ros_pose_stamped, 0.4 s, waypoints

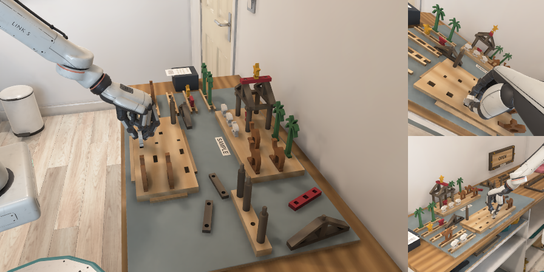R 506 47 87, 2 0 -100, 95 -30 2, 7, tips 21 53 176, 34 80 178, 9 82 178, -14 61 79, -31 59 72. Base. Camera 280 -807 630, 40 74 -54, 88 -48 -1
pose: {position: {x: 0.5060, y: 0.0474, z: 0.0870}, orientation: {x: 0.807, y: 0.590, z: 0.009, w: 0.007}}
gripper: {position: 0.0070}
thumb: {thumb_x: 0.0213, thumb_y: 0.0526, thumb_z: 0.1765}
index: {index_x: 0.0337, index_y: 0.0798, index_z: 0.1783}
middle: {middle_x: 0.0086, middle_y: 0.0818, middle_z: 0.1776}
ring: {ring_x: -0.0140, ring_y: 0.0613, ring_z: 0.0792}
little: {little_x: -0.0311, little_y: 0.0595, little_z: 0.0719}
base: {forward: 0.0000, left: 0.0000, turn_left: 0.000}

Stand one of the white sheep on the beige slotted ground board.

pose: {position: {x: 0.5067, y: 0.0471, z: 0.0859}, orientation: {x: 0.817, y: 0.577, z: 0.008, w: 0.001}}
gripper: {position: 0.0000}
thumb: {thumb_x: 0.0233, thumb_y: 0.0666, thumb_z: 0.1715}
index: {index_x: 0.0320, index_y: 0.0718, index_z: 0.1753}
middle: {middle_x: 0.0082, middle_y: 0.0748, middle_z: 0.1748}
ring: {ring_x: -0.0141, ring_y: 0.0617, ring_z: 0.0789}
little: {little_x: -0.0303, little_y: 0.0589, little_z: 0.0725}
